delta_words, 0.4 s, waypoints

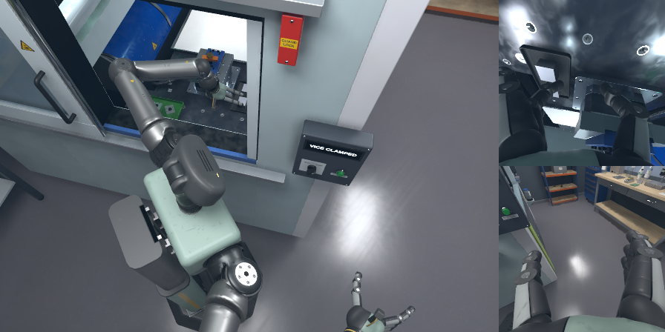R 365 984 119, 65 35 67, 74 -9 -67, 126, tips 0 -75 145, 23 74 147, 0 74 147, -23 74 147. L -125 1268 1032, 17 92 35, -98 11 19, 57, tips 0 38 145, 23 -100 132, 0 -36 147, -23 -98 133. Base. Camera 1349, 0 88 47, 100 0 0

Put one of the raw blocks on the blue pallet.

R right 1 down 1 away 1i500500500m500500500r500500500 L right 84 down 17 away 21 cw 3 close 1t500500500i500496496m500499499r500496496 B500500500
